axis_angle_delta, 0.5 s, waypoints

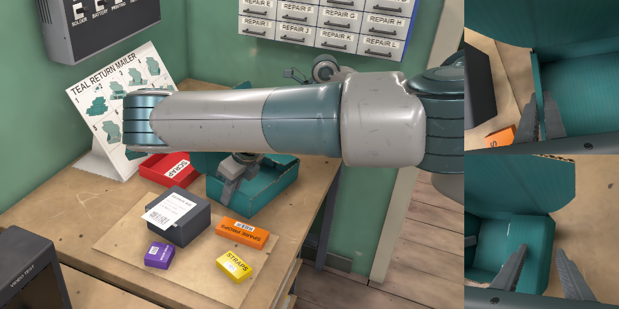R 634 -86 85, 23 37 -90, 16 -93 -34, 52. L 593 140 29, 29 5 -95, 18 -98 0, 9. Base. Camera -111 738 794, 63 -54 -56, -65 -76 2

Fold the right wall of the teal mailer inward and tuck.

right position: -1.6 0.5 -2.1; rotation: -0.83 -0.55 -0.09 13.1; gripper: 2.2
left position: 0.0 0.1 -0.9; rotation: -0.49 0.74 -0.46 0.3; gripper: 0.7
base: 0.0 0.0 0.0
